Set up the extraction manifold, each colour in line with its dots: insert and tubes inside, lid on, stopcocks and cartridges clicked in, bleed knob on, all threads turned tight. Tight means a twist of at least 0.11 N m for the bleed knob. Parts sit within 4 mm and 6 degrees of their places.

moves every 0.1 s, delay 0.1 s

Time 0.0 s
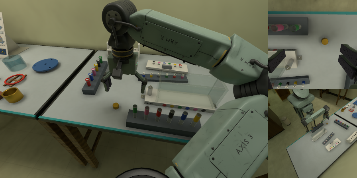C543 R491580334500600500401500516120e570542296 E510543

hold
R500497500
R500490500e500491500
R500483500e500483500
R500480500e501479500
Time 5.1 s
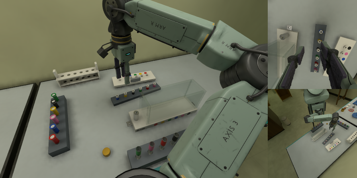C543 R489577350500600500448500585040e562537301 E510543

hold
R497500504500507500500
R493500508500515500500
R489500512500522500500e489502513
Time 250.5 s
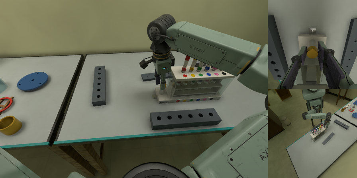C545 R531596353517599500499500600028e581543286 E526546

R500500499500498500505
hold
hold
R500500501
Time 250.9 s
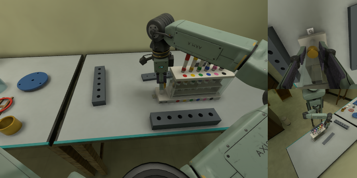C545 R531596353517599498514500599032e580542287 E526546

hold
hold
R500500499500495500500
R500500499500487500500
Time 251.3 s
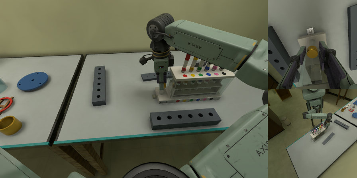C545 R531596353517598498514500599033e580542287 E526546

R500500498500481500500
R500500499500480500500
R500500499500479500500
R500500499500481500486
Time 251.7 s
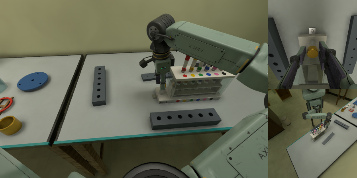C545 R531596353517598502491500600032e582544286 E526546

R500500499500486500500
R500500499500493500500
hold
R500500500500501500500
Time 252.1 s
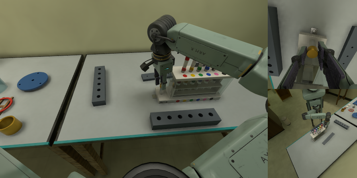C545 R531596352517598505471500596027e583546284 E526546

R500500500500505500500
R500500501500509500500
R500500501500512500500
R500500501500512500500
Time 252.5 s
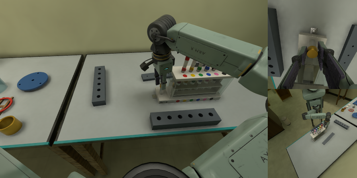C545 R531596353517598504477500597026e583545285 E526546

R500500501500511500500
R500500501500510500500
R500500500500508500500
R500500500
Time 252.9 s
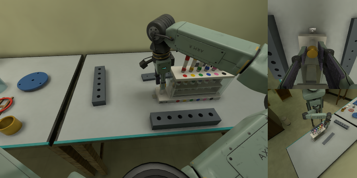C545 R531596353517598502491500600027e582544286 E526546

hold
hold
R500500500500502500510
R500500500500502500509
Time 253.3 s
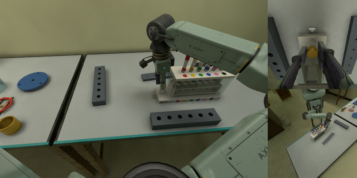C545 R531596353517598501493500600027e581543286 E526546

hold
hold
hold
hold
R499494500
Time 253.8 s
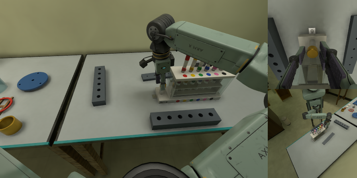C545 R531596353517598501495500600036e581543286 E526546

R498487501
R496480500
R493477498
R488474495500500502500
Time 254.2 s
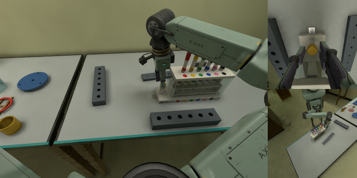C545 R530591353517598501495500600036e580541286 E526546

R484473491500500503524
R482474487499500505500
R479473485499500507500
R478476485499500509500
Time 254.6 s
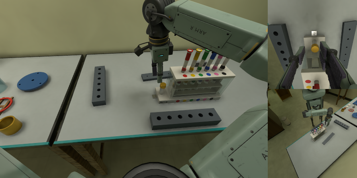C545 R524580349513599501495500600039e578537286 E526546

R478478484500500509500
R481482486499500507500
R485485488499500505500
R491492494
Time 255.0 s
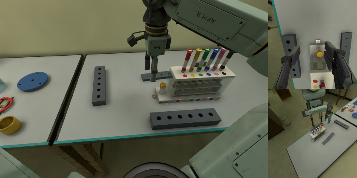C545 R516571343502600500495500600060e578535284 E526546

hold
hold
hold
hold
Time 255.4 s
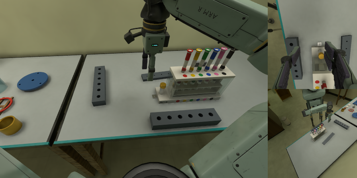C545 R513569341500600500495500600060e578535284 E526546

hold
hold
hold
hold
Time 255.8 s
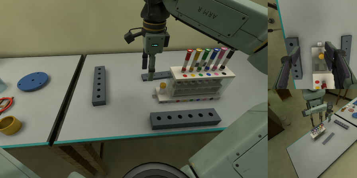C545 R513569341500600500495500600060e578535284 E526546

hold
hold
hold
hold
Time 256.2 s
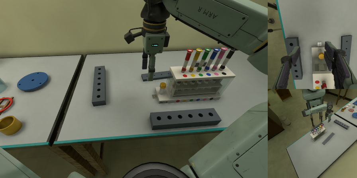C545 R513569341500600500495500600060e578535284 E526546

done
